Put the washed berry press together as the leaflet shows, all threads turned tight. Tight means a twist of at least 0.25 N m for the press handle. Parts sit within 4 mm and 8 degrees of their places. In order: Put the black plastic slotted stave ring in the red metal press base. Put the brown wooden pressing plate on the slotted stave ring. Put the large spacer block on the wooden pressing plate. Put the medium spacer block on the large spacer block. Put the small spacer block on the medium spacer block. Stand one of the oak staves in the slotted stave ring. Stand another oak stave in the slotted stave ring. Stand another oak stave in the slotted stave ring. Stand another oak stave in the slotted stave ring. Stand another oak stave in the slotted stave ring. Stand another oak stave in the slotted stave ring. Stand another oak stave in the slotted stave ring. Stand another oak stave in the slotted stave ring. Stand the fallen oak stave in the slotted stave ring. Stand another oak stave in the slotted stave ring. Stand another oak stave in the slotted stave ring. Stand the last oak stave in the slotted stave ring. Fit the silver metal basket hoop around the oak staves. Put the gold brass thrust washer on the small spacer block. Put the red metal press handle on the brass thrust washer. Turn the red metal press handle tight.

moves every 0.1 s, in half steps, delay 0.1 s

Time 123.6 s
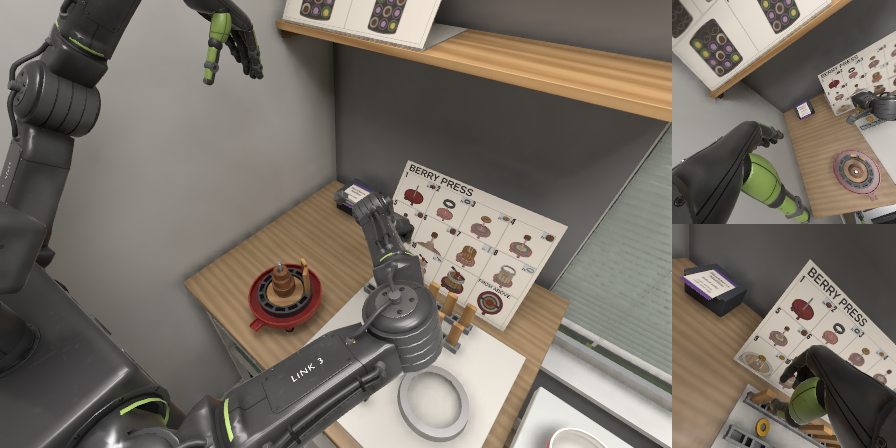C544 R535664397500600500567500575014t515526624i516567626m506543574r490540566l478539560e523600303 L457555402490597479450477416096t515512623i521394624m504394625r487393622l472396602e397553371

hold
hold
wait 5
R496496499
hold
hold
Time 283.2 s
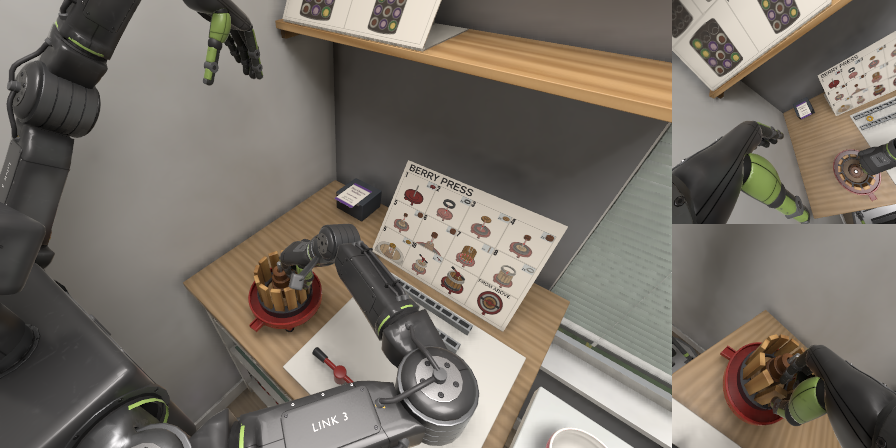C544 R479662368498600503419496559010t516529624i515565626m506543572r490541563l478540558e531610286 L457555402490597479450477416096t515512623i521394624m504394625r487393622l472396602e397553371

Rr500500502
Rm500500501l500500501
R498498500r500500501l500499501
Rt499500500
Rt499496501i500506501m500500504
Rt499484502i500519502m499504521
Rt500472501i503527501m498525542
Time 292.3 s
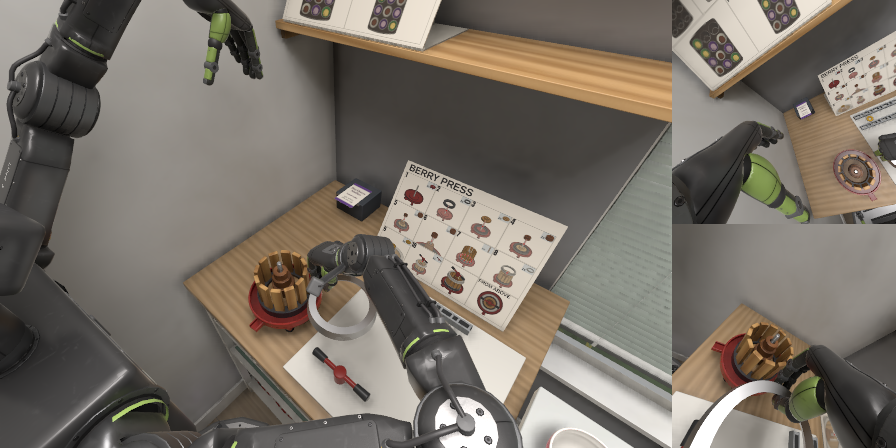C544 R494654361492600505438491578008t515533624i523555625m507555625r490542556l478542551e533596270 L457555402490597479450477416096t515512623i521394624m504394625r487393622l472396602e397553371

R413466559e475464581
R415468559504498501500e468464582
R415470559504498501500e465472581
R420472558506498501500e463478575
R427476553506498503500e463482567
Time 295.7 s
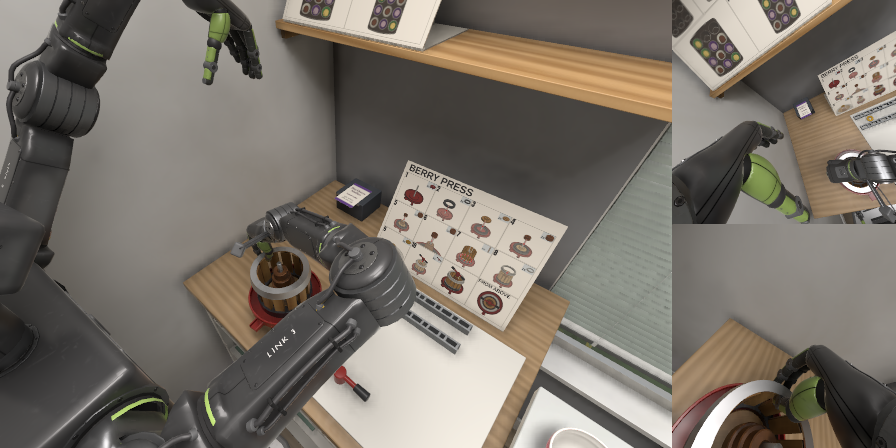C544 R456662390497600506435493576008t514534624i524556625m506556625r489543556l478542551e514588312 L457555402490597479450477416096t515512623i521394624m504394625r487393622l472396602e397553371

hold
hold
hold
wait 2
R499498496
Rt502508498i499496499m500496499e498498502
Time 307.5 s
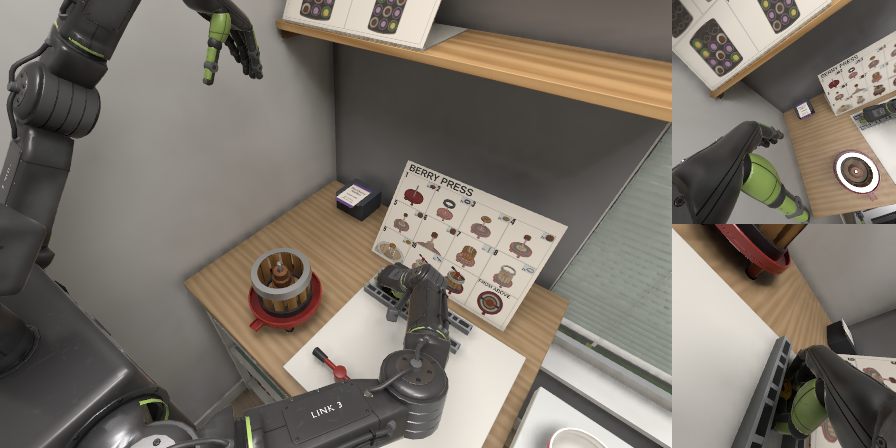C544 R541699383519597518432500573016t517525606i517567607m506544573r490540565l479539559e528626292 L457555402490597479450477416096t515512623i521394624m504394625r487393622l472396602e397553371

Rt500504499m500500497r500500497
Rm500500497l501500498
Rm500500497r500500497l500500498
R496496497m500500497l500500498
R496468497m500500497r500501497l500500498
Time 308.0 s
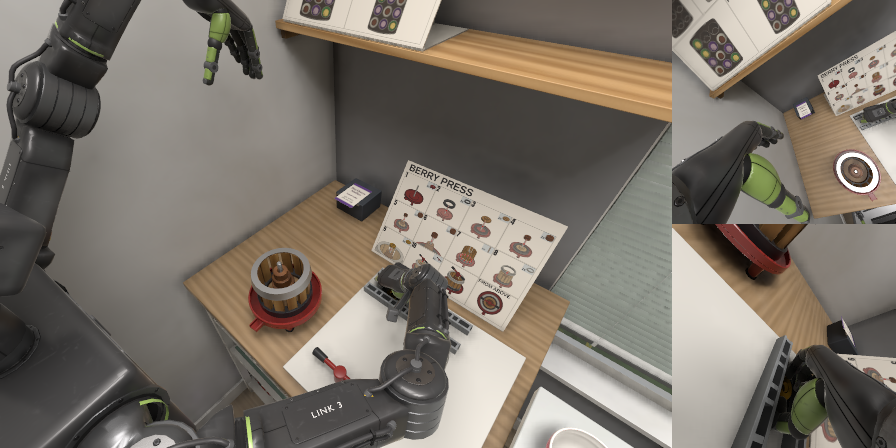C544 R541699383519597518432500573015t517525607i518567607m506544568r490540560l479539555e528626292 L457555402490597479450477416096t515512623i521394624m504394625r487393622l472396602e397553371

R494434499t500503499m500500497l500501498
R478412498i500496499m500501498
R452412496500500502500t500501499i500497499m500501500r500502500l500501500e512442486
R432418497m500500502r500501501l500500501
R419428499m500500503r500500502l500500502
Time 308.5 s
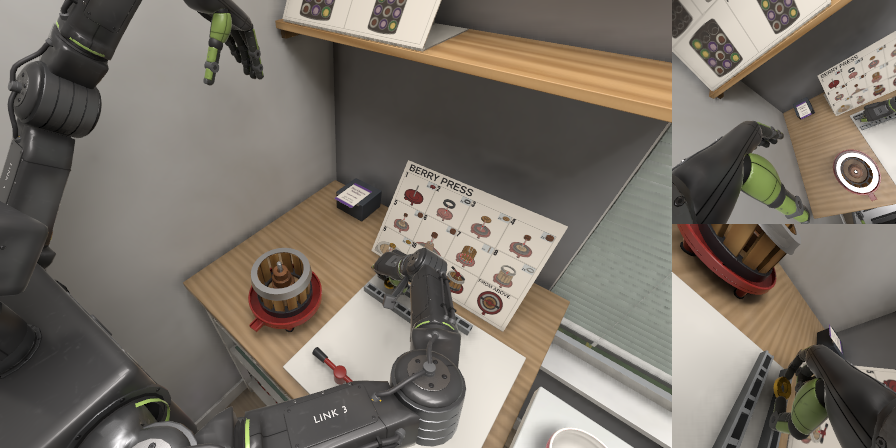C544 R536684383519597518432500573016t517525607i517567608m506544564r490541558l478540552e530616288 L457555402489597479450477416096t515512623i521394624m504394625r487393622l472396602e397553371

R414438496
R410440495500500502500m500500501e498452500
R408444495500498502500t500502499e493448503
R404448494i501496499m500500499 Le506502499
R402452492500496500500r500501499l501500499
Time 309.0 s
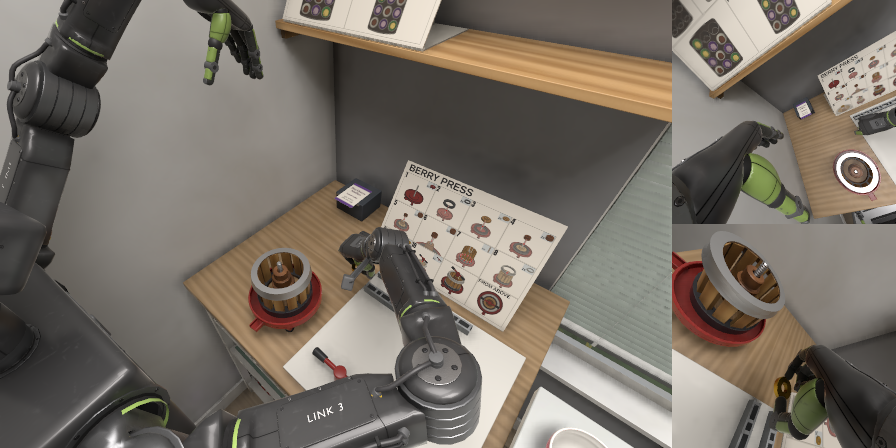C544 R516668382518597518432499573016t517525607i517567608m506544567r490541560l478540554e531601286 L457555402490597479450477416096t515512623i521394624m504394625r487393622l472396602e398553371

R400452494i501497499l501500500
R402460492500496502500t499501499i500497499m500500501
R404462493500496502500r500500501
R408468491500496500500
R416472490500494500500e473458528
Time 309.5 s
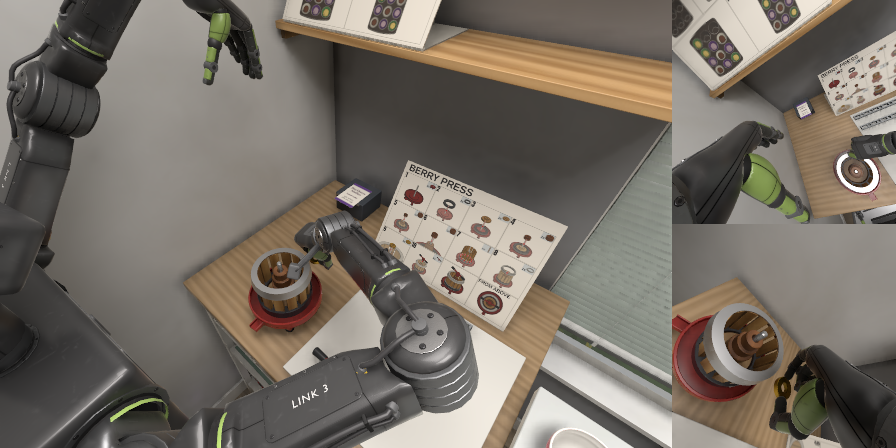C544 R488656381517597518430499571016t517525607i517567608m506544567r490542559l479540554e527589290 L457555402490597479450477416096t515512623i521394624m504394625r487393622l472396602e397553371

R425480490500494500500e475466526
R435486491500494500500e477476527
R450502494e484488524
R468516495500496500500
R485512495
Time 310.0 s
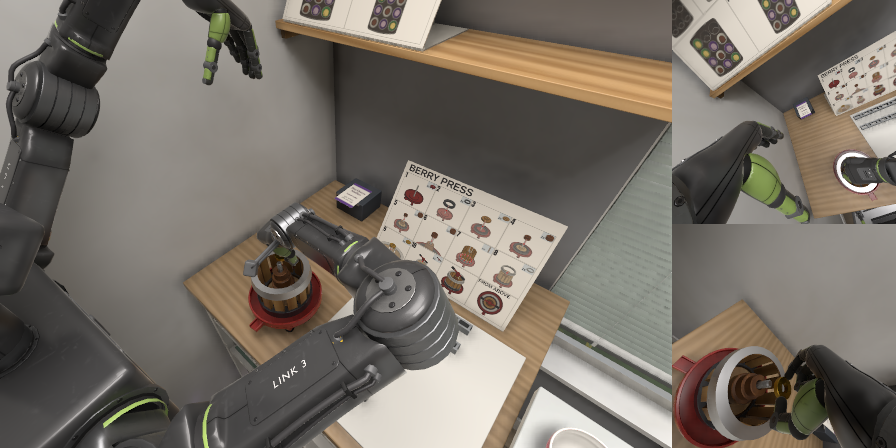C544 R469652379517597519426499568016t517525607i517567608m506544567r490542560l479540554e521580296 L457555402490597479450477416096t515512623i521394624m504394625r487393622l472396602e397553371

hold
R498498498
hold
hold
R498498500500500498500
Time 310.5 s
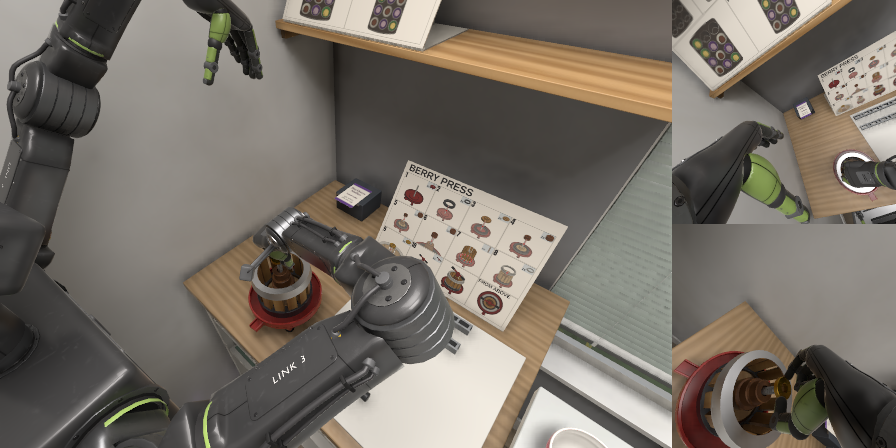C544 R468654379516597519425499567016t517525607i517567608m506544567r490542560l479540554e520581297 L457555402490597479450477416096t515512623i521394624m504394625r487393622l472396602e397553371

hold
hold
hold
R499502496
R501506496
R501510496
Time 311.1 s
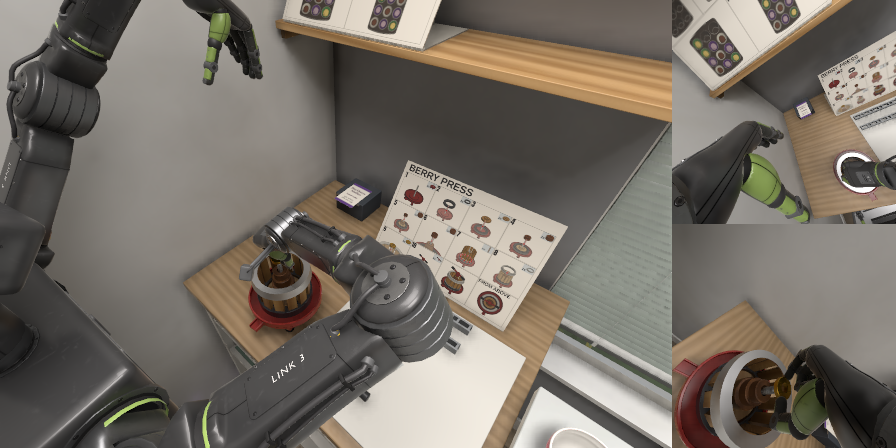C544 R468654379517597520425500567016t517525607i517567608m506544567r490542560l479540554e520580298 L457555402490597479450477416096t515512623i521394624m504394625r487393622l472396602e397553371

R498514498
R498516498
R498516500
R498518500
R496522497
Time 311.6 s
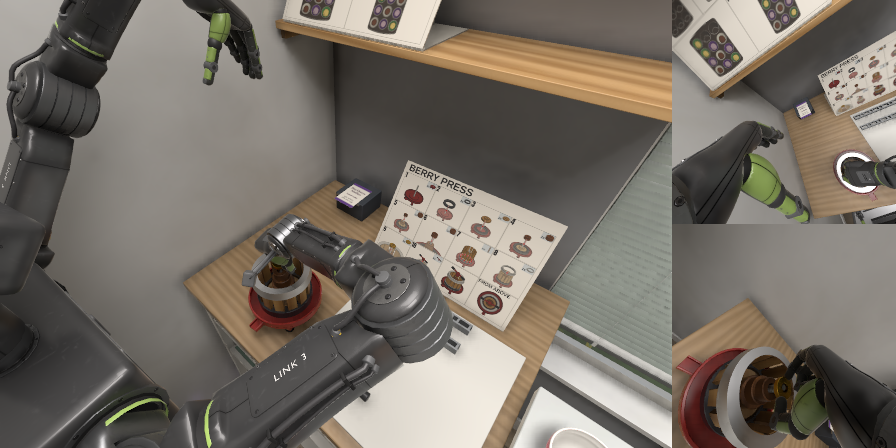C544 R468658378517597519425500567016t517525607i517567608m506544567r490542560l479540554e520582299 L457555402490597479450477416096t515512623i521394624m504394625r487393622l472396602e397553371

R498522498
R498518500
hold
R498504498
R498504498
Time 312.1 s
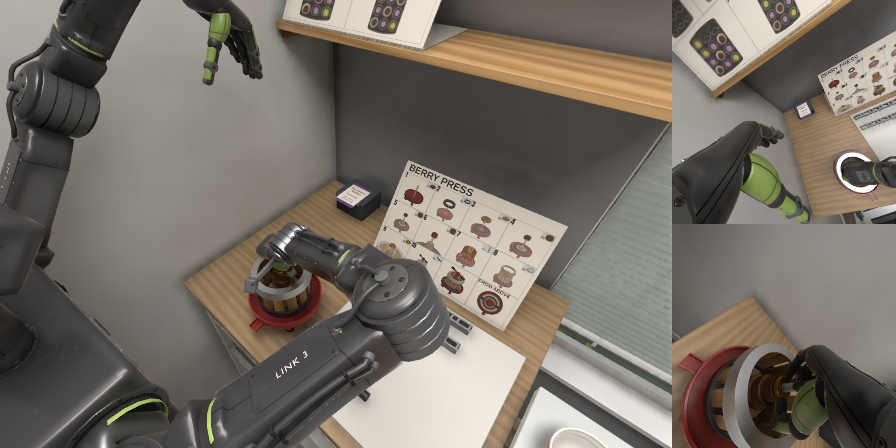C544 R468663379517597520425500567016t516525606i517567608m506544567r490542560l479540554e520585300 L457555402490597479450477416096t515512623i521394624m504394625r487393622l472396602e397553371

Rt501502500i501496498
Ri501495498m500500499r499500499l500500499
R498500498t501503500m500500498r499500498
R498498498t501502500
Rt500501500i500498500m500500501r501500500e498496502
Rt500499499i500501500r501500501l500500501
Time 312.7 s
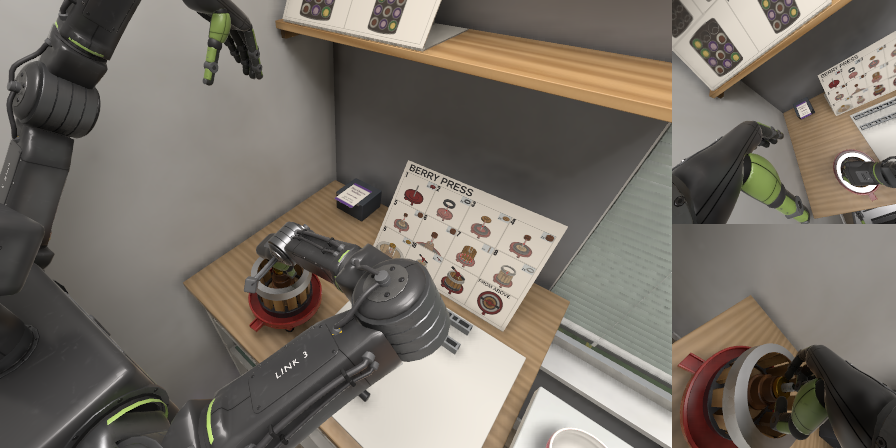C544 R468663379517597520425500567015t516525606i517567608m506544566r490542559l479540553e520584300 L457555402490597479450477416096t515512623i521394624m504394625r487393622l472396602e397553371

Rt499496500i499504500
Rt499494501i499505499r500500501
Rt499492501i499509500m500499503r500500502l500500502
Ri499507500m500499506r499500503l500500503
Rt501497500m500500507r499500503
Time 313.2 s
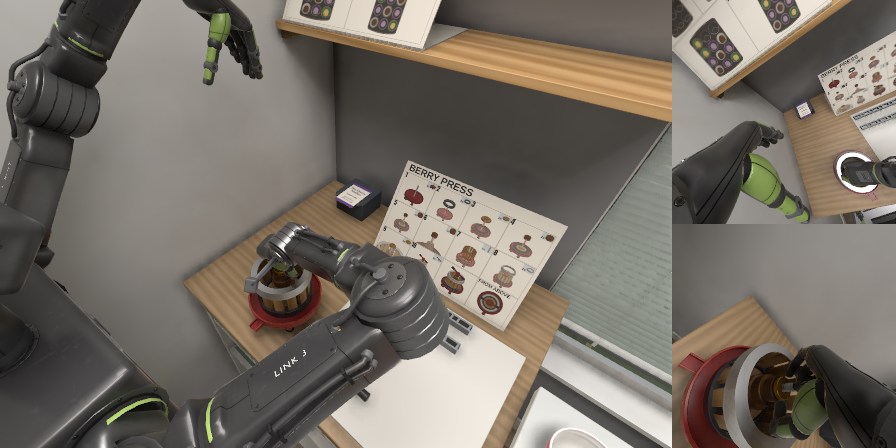C544 R468663378517597519425500567025t515519607i516574608m506544567r491542560l478540555e520584300 L457555402490597479450477416096t515512623i521394624m504394625r487393622l472396602e397553371

R496496497m500500507
R496484497r500500502l500500502
R498468498m500501505
R498452500m500501501r500500502
R498446500m500500499r500499501l501499501
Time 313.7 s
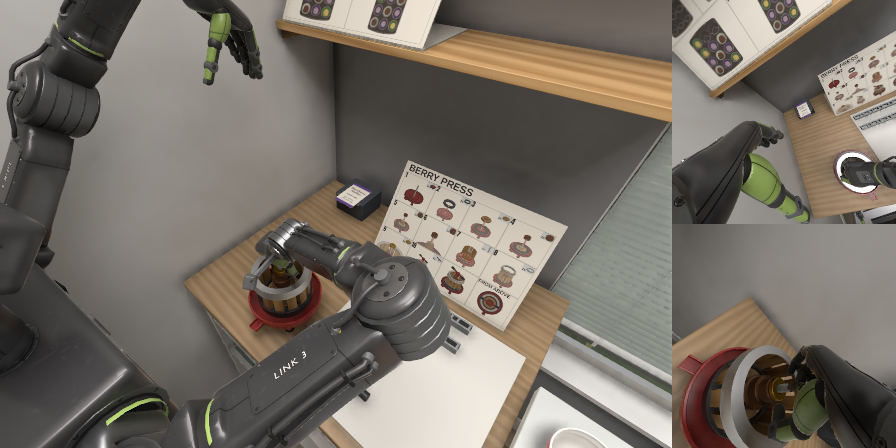C544 R468659378517597519425500567030t516516607i516578608m506543576r490542564l478540558e520582299 L457555403490597479450477416096t515512623i521394624m504394625r487393622l472396602e397553371

R498444498m500500498r500499501
R498448498r500499501e498484488
R498468498m500500499e497488493
R498488500
hold
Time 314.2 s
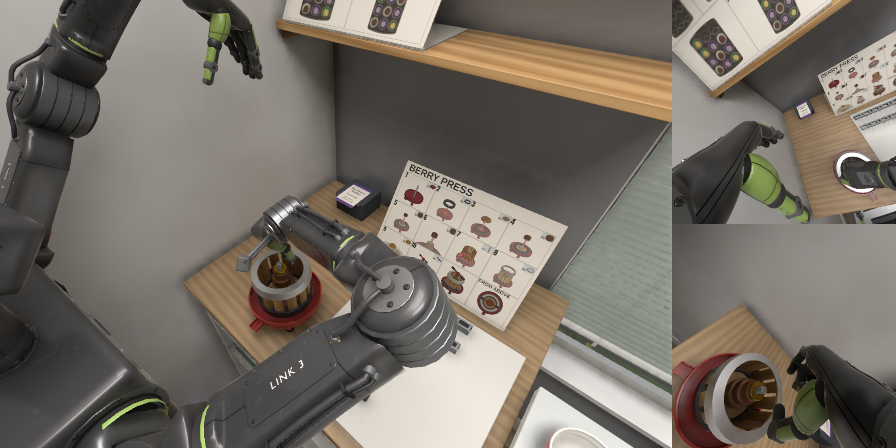C544 R468647378517597520425500567030t516516607i516578608m506544575r490540566l479539559e520578295 L457555402490597479450477416096t515512623i521394624m504394625r487393622l472396602e397553371

hold
hold
hold
Rt500500501i500501502
Rt501496508i501506510m499501511
Rt503487515i502517516m499510532
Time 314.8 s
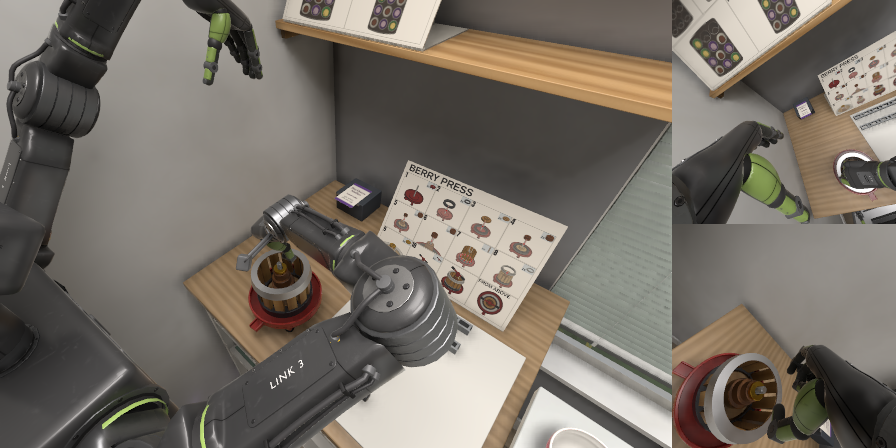C544 R468647378517597519425500567030t516516607i516578608m506544574r490540566l479539559e520578295 L457555402490597479450477416096t515512623i521394624m504394625r487393622l472396602e397553371

Rt499478514i505524512m499538546
Rt498478507i505516506m501559536
Ri503508500m501550515
Rt499495500i503502500
Rt499497500i503502500
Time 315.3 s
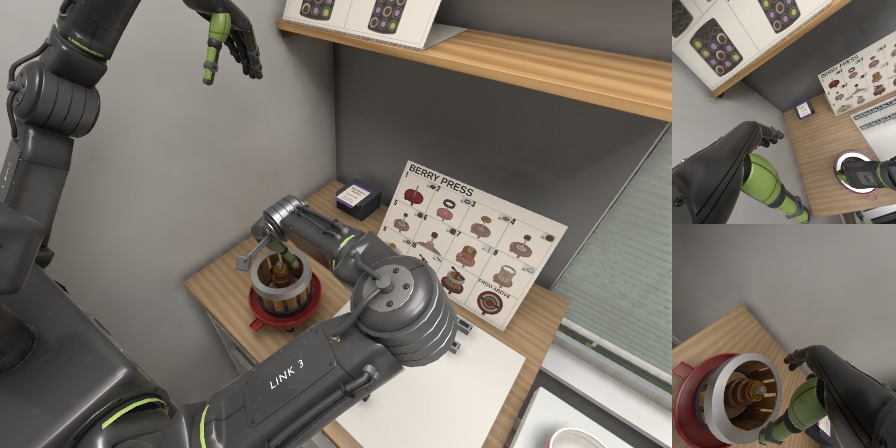C544 R468647378517597519425500567096t516490623i521605624m506602626r490540566l479539559e520578295 L457555402490597479450477416096t515512623i521394624m504394625r487393622l472396602e397553371

Rm500502500
hold
hold
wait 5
R484500473500484502500t500515502i500490501m500490501
R470504449497468504500t500518502i500488501m500487501
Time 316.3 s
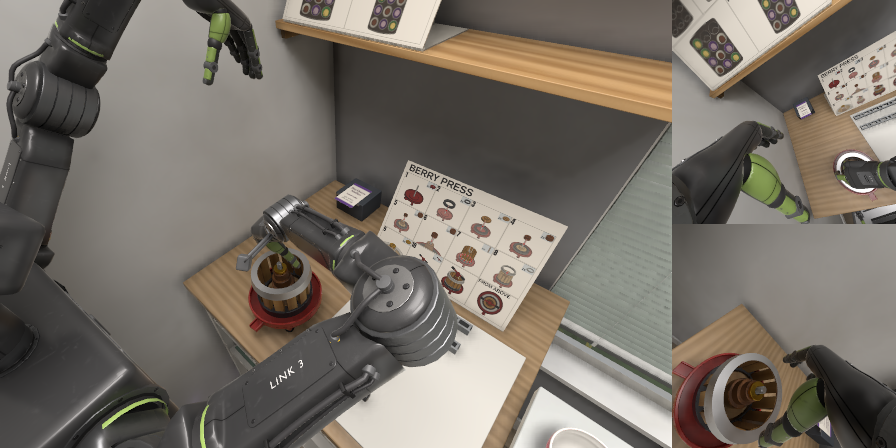C544 R468647378517597519425500567096t515488623i524604625m506606625r490540566l479539559e520578295 L457555402490597479450477416096t515512623i521394624m504394625r487393622l472396602e397553371

R465508429495462503500t500515501i500489500m500488500
R466510420494462501500t500511500i500491499m500489499e523528473
R475512417494462501500t500511500i500490500m500489500e521528469
R483514420493462503500t500506500i500489500m500488500e524536467
R494514426493464503500t500504500i500495500m500495500
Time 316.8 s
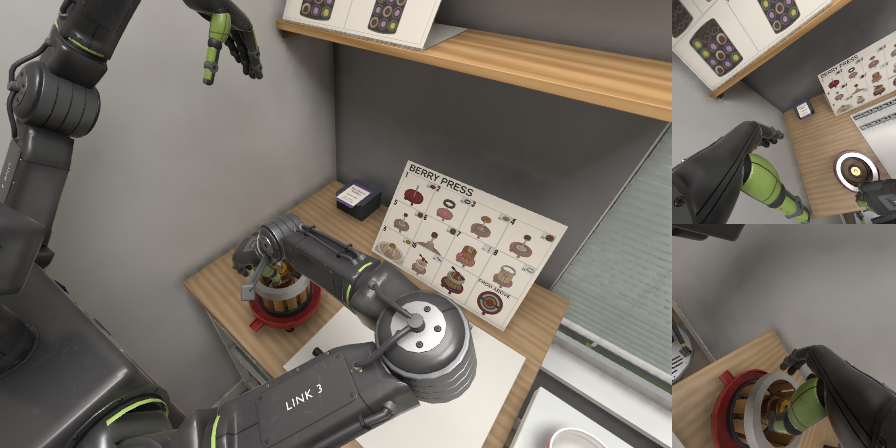C544 R461649363510597520409500542065t515508625i524588625m506589625r490540566l479539559e526586288 L457555402490597479450477416096t515512623i521394624m504394625r487393622l472396602e397553371

R505516432494464501500t500502500i500496500m500496500
R514516437494462501500t500503500i500499500
R522516441492462501500t500501500i500498500
R533516449492462499500t500503500i500497500m500498500
R540518454492462499500t500500499i500499500m500499500e508522477
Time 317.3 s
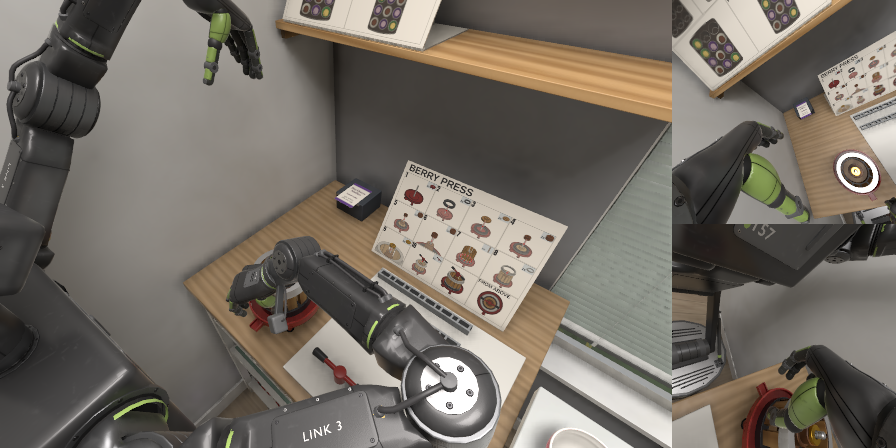C544 R462654342501599516400500505049t515515625i524579626m506579626r490540566l479539559e532596278 L457555402490597479450477416096t515512623i521394624m504394625r487393622l472396602e397553371

R547518459492462499500t500499500e505516481
R552518464492462499500t500499500
R557520471492464497500
R563522476492464497500
R568522481493462495500
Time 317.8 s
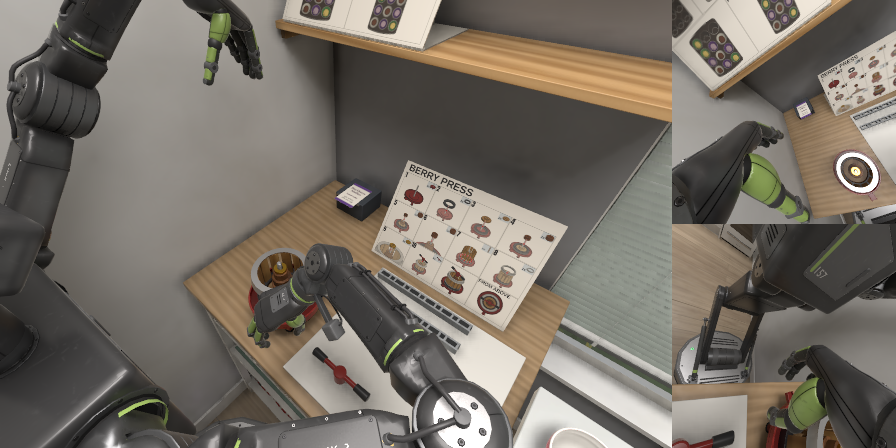C544 R475659331496599510405500470048t515515624i524578626m506578626r490540566l479539559e533602273 L457555402490597479450477416096t515512623i521394624m504394625r487393622l472396602e397553371

R572522483493462495500e501508508
R573526490493462495500e499504516 Le502500500
R570530495493464493500e498508522
R561536498493464493500e497510530 Le507504495
R553540500495466493500
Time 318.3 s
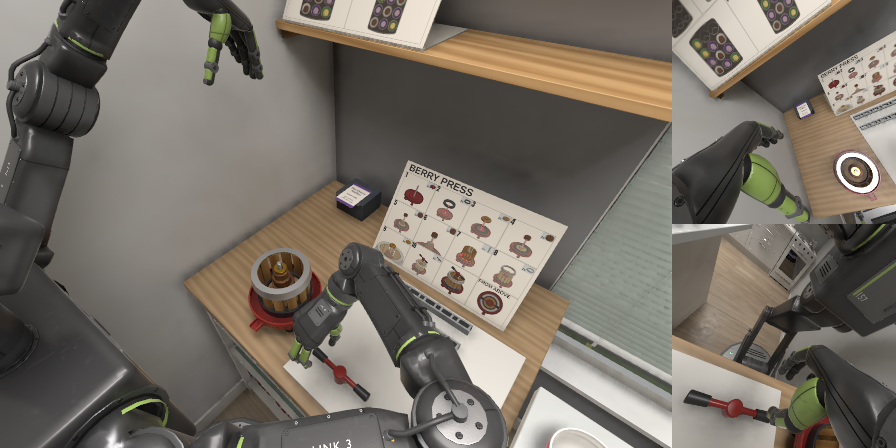C544 R494666327497600503421499439048t515515624i524578626m506578626r490540566l479539559e533605274 L457556402489597479450477416096t515512623i521394624m504394625r487393622l472396602e397553371

R530544501497476493500
R510540500499488496500
R500524500
hold
hold
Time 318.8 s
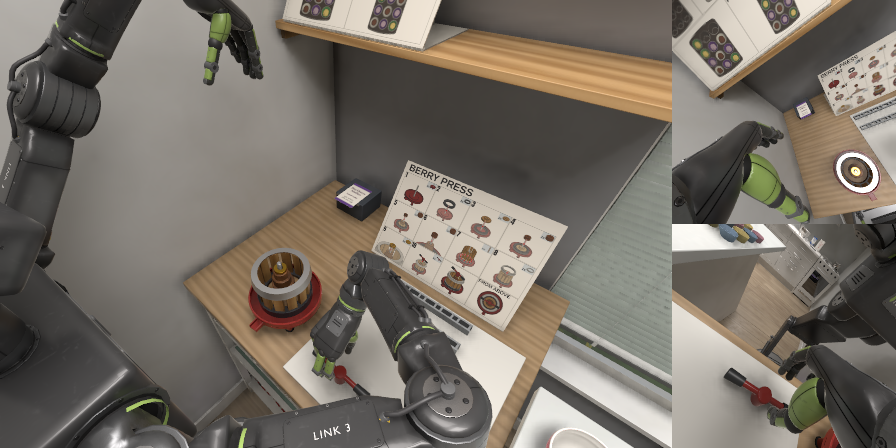C544 R502677327499600500433499426048t515515624i524578626m506578626r490540566l479539559e533609279 L457555402489597479450477416096t515512623i521394624m504394625r487393622l472396602e397553371

hold
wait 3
R501520496
R503542494
R503548494
R501542496498500498500e498512512
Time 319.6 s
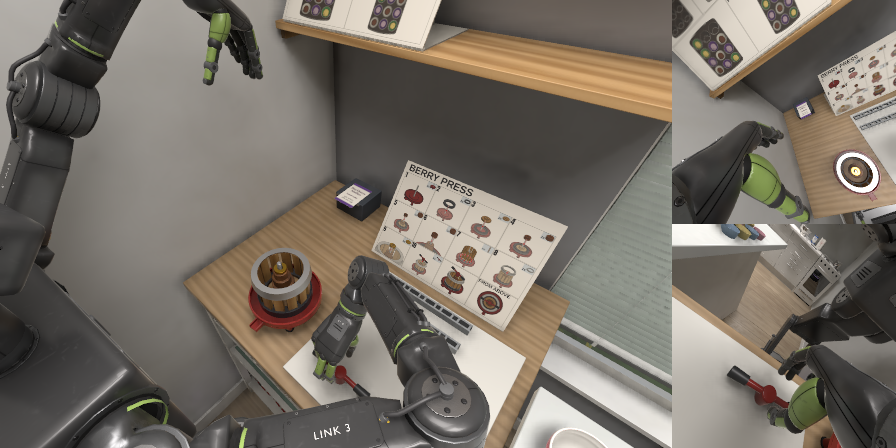C544 R503681326500600500433500426048t515515624i524578626m506578626r490540566l479539559e533611279 L457555402490597479450477416096t515512623i521394624m504394625r487393622l472396602e397553371

R498536498
R498528502
R496514499
R496502499
hold
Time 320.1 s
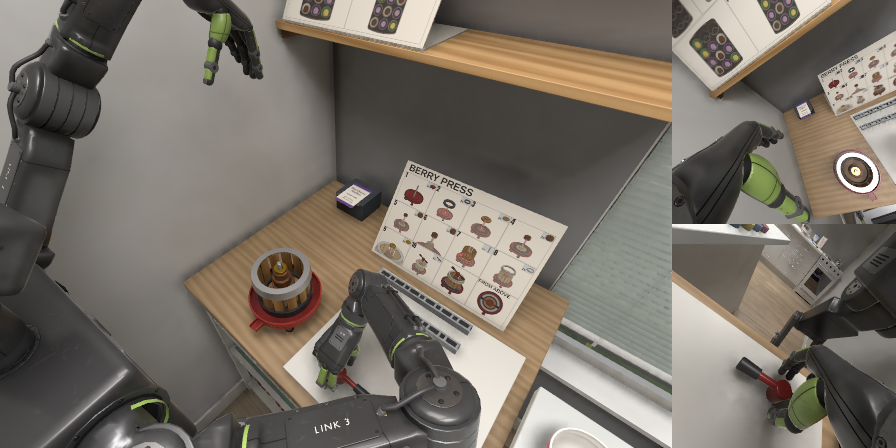C544 R503690326500600499433499426048t515515624i524578626m506578626r490540566l479539559e532614282 L457555402489597479450477416096t515512623i521394624m504394625r487393622l472396602e397553371

Rt500505500i500495500m500495500
hold
Rt500505500i500494500m500495500
Rt500504500i500494500m500495500
Rt500504500i500494500m500495500
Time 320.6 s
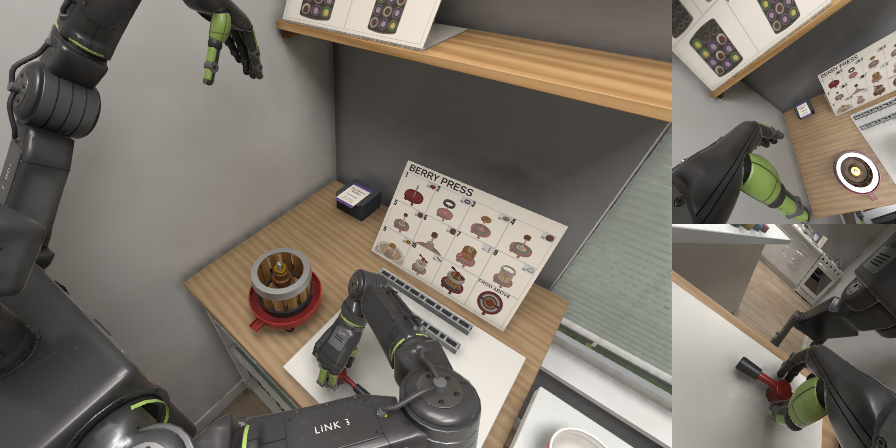C544 R503690326500600499433500426037t515520624i524572626m506572626r490540566l479539559e532614282 L457555402489597479450477416096t515512623i521394624m504394625r487393622l472396602e397553371

Rt500504500i500494500m500495500
Rt500504500i500494500m500495500
Rt500504500i500494500m500495500
R498498500t500505500i500499500m500499500
Rt500503499i500497499m500498499
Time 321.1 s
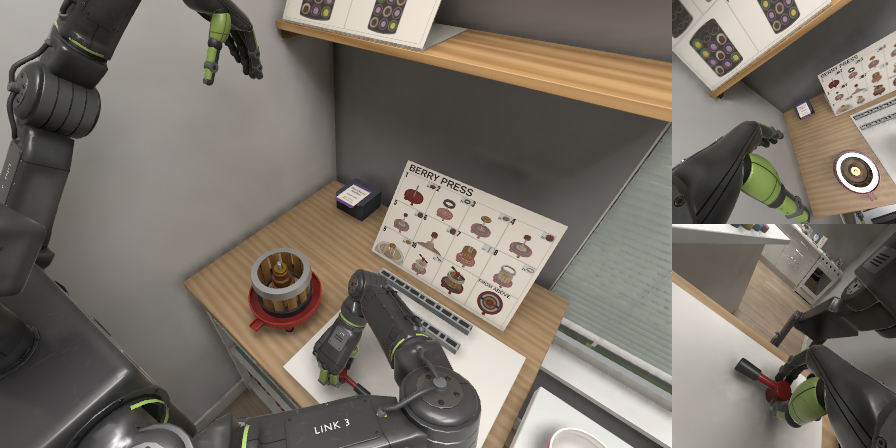C544 R503690326500600499433500426025t515525625i524564626m506566626r490540566l479539559e532614281 L457555402490597479450477416096t515512623i521394624m504394625r487393622l472396602e397553371

Rt501511497i499493498m500494497r500500498l500500499
Rt501518495i498489497m500490496r500500497l500500497
Rt502521494i498488496m500489496r500500497l501500497
Rm500489496r500500497
Rt502521493r500500497l501501498
Rl500500498
